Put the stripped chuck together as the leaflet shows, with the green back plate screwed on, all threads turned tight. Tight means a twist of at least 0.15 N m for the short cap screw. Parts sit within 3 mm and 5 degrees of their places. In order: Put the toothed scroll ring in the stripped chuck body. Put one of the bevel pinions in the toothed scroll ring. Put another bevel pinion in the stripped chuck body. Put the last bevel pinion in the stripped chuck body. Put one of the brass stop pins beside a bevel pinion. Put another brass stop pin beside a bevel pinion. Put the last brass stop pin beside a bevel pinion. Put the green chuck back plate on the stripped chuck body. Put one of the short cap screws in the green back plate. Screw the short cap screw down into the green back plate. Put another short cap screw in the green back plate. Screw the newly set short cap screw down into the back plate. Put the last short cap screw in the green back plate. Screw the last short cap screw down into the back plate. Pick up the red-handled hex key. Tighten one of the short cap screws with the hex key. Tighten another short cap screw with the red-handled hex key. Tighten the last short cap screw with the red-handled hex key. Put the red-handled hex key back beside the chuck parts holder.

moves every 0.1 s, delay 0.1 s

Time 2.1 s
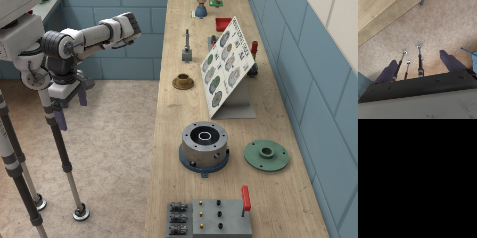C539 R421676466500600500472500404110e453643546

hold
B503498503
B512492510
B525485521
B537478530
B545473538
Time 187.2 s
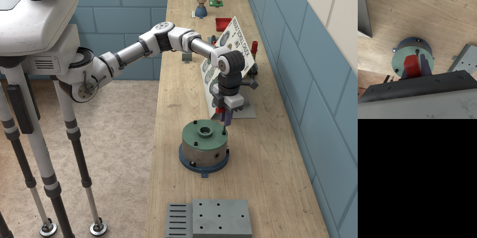C539 R538703495500600500554500416017e486659567

R496482510500455499500
R495487514500449500500
R493492516499447500500
R491495516499447500500
R489497515500447500500
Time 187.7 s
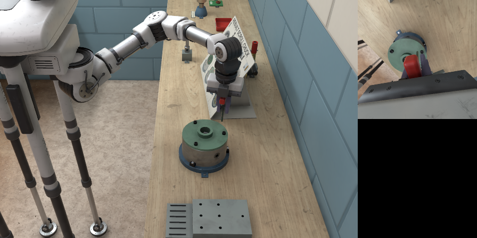C539 R535697501501600500598499482017e481652570

R488499514500446500500
R486501512500446500500e487496512
R485502511500447500500e487499513
R485504509500447500500e490505513
R484504508500447500500e489501511
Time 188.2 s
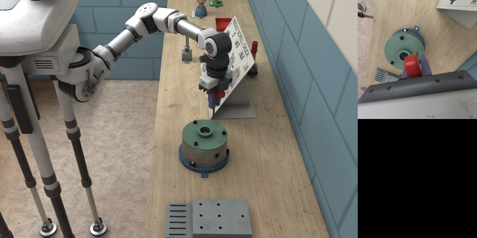C539 R528697508500600500569500572017e472647577

R483505505500447500500e489502511
R482505504500446500500e490501510
R482505502500446500500e489499509
R482506500500448500500e491502509
R483507499500453500500e492500506
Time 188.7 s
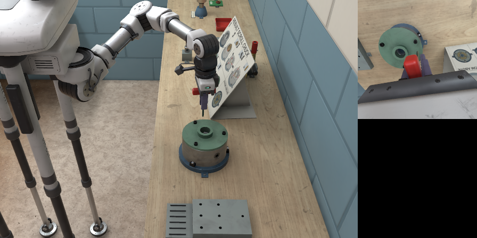C539 R518700510500600500478500598017e467647582

R485508498500459500500e495501505
R490507498500470500500e500508504
R495505499500482500500e502508502
R498503499500492500500
R500500500500497500500
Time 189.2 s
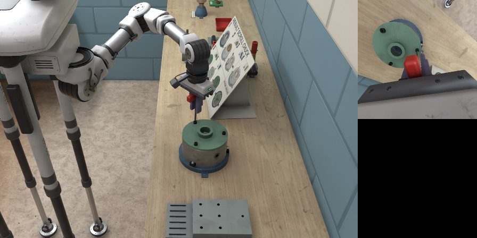C539 R513703509500600500429500571017e465650585

hold
R500500500
hold
R500502500
R501505500
R501507500
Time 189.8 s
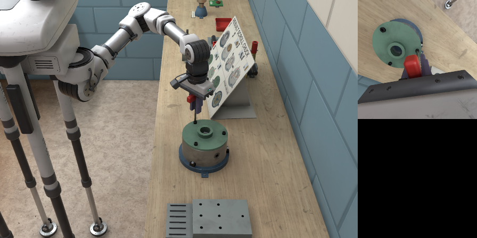C539 R513704509500600500429500570017e465650585

R500507500500502500500
R500505500500511500500
R500505500500523500500
R500506500500537501500
R500506500500548501500
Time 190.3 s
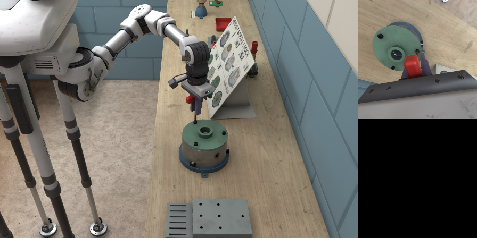C539 R513705509500600500447500585017e466652585

R500505500500554501500
R500502500500555501500
R500502500500554501500
R500502500500552500500e500503501
R500502500500545500500
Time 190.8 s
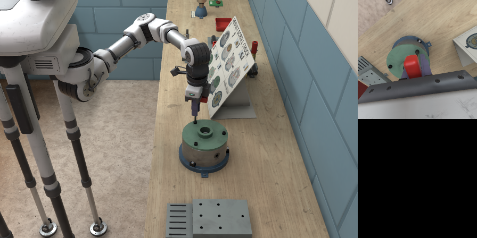C539 R513706509500600500540500592017e469661586

R500502500500536501500
R500502500500531501500
R500502500500530501500e499498501
R500502500500530500500e496491501
R500502500500530500500
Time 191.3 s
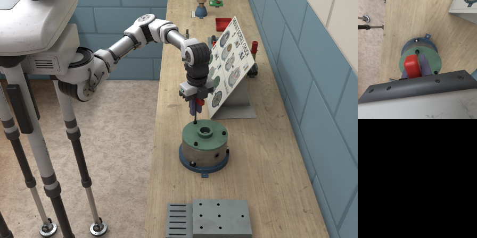C539 R513706509500600500587500549017e469661586

R500502500500530500500
R500502500500530501500
R500502500500530501500e500499500
R500502500500530500500e496489500
R500502500500529500500
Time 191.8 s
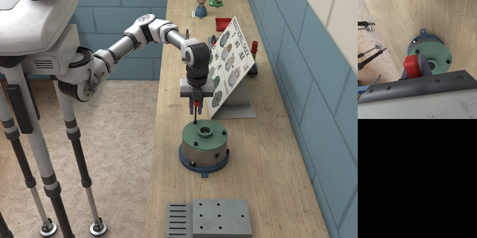C539 R513706509500600500600500496017e469661586

R500502500500529500500
R500502500500530501500
R500502500500530501500
R500502500500530500500e498492499
R500502500500530500500
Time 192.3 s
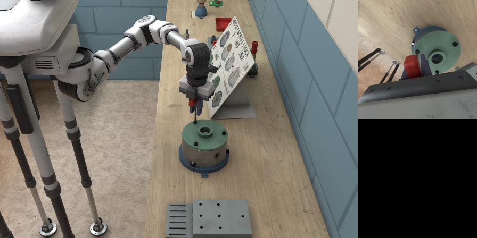C539 R513706509500600500580500441017e469661586

R500502500500530500500
R500503500500530500500
R500503500500530500500e501504500
R500500500500496500500e500500500
Re499497500
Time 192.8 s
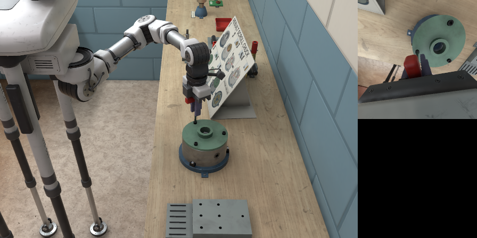C539 R513706509500600499548499412017e469662586

hold
hold
hold
R500500500501505500500
R500500500501511500500
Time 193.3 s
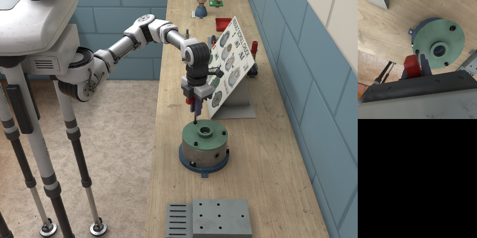C539 R513706509500600499559499419017e469662586

R500500500501513501500e500495499
R500500500500513501500e496488500
R500500500500508500500
hold
R500500500501502500500
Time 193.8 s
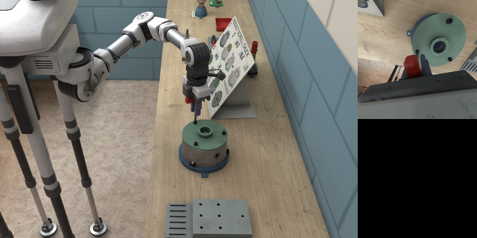C539 R513706509500600500544500410017e468659586

hold
R500499500
R500497500501499500500
R500493500501494500500
R500484498500478500500
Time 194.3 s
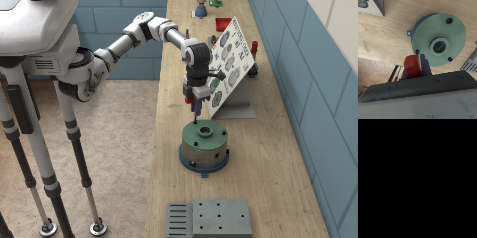C539 R513706509500600501545501411017e468659586

R500478495500463499500
R500481490500452499500
R500487485500447499500
R500492482499445500500e506486488
R499496481499445500500e512499489
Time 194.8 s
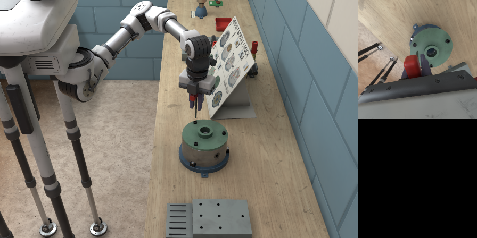C539 R513697504500600501595500468017e467647582

R499499481499445499500e512500489
R500501481500445499500e513502489
R500502481500445500500e512501488
R500503481500445500500e513503488
R500504481500444499500e511500488
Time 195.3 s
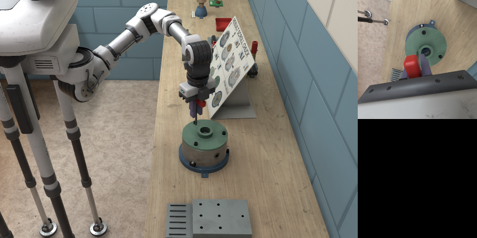C539 R513697493499600500571500571017e475647574

R499505481500444499500e511501488
R499506481500445500500e512505489
R500506481499446500500e512504487
R500508483500450499500e510502488
R500509486500457499500e510506490
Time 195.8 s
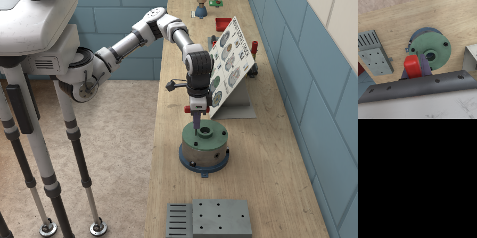C539 R513700484500600500488500599017e480648569

R500508490500469500500e507505494
R500506495499481500500e503501496
R500502498500491500500e500498499
R500500500500497500500
R500500500
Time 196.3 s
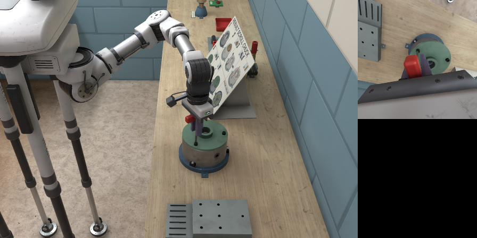C539 R513703480500600500449500586017e483649565

hold
hold
R500502501
R501505502
R501507502
R500507501500501500500
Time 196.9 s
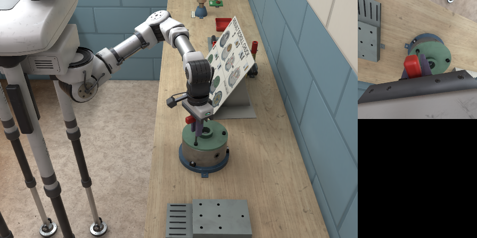C539 R513705481500600500449500586017e483649566

R500505500500511500500
R500505500500523500500
R500505500501537500500
R500505500501548501500
R500505500500554501500
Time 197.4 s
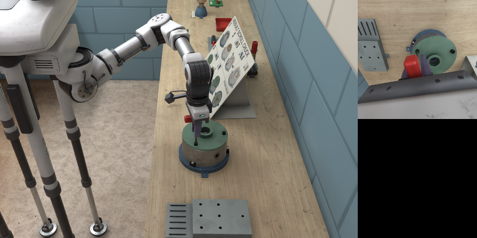C539 R513705481501600500487500599017e484652566

R500505500500555501500
R500505500500555501500e507522499
R500505500501553501500
R500505500500545501500e502506499
R500505500500536501500e498495501
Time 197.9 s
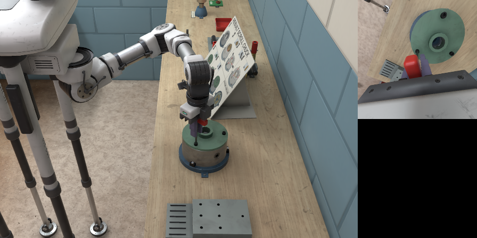C539 R513705481500600500579500561017e487661566

R500505501500531501500e499499501
R500505501501530501500e501505501
R500506500501530501500
R500506500501530501500
R500505501500530501500e498495501
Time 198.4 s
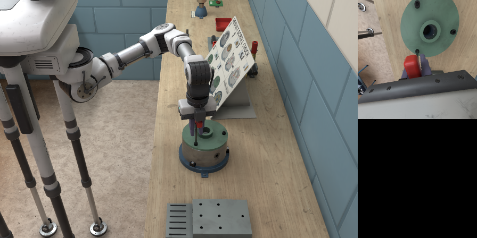C539 R513705481500600500599500516017e487661566

R500506501500530501500e497493502
R500506501500530500500
R500506500501531500500
R500506500501531501500
R500506500501530501500e500500500
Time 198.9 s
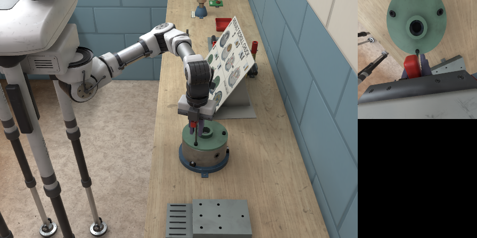C539 R513705481500600500590500456017e487661566

R500506501500530501500e497493501
R500506501500529501500e498496501
R500506501501522500500e501504500
R500506500501514500500e502506500
R500506500501511501500
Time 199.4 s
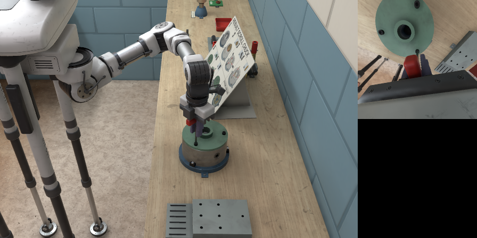C539 R513705481501600500565499424017e487660566

R500506500500510501500
R500506501500510501500
R500502501500512501500
R500502500501518500500
R500502500501525500500e500496498
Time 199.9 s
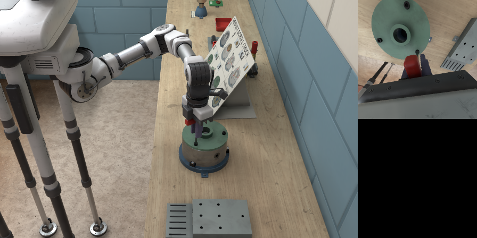C539 R513706481500600500544500410017e487662566

R500502500501529500500e497490501
R500500500500499500500e500500500
hold
hold
hold
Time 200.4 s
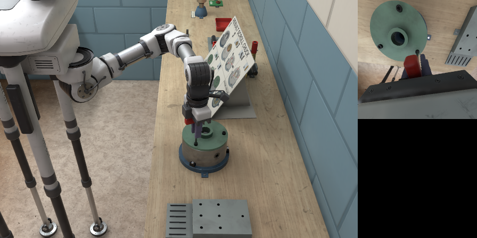C539 R513706481500600500536500407017e487662566

hold
R500500500500505500500
R500500500500511500500
R500500500500513500500
R500500500500512500500e499496500
R500500500500508500500
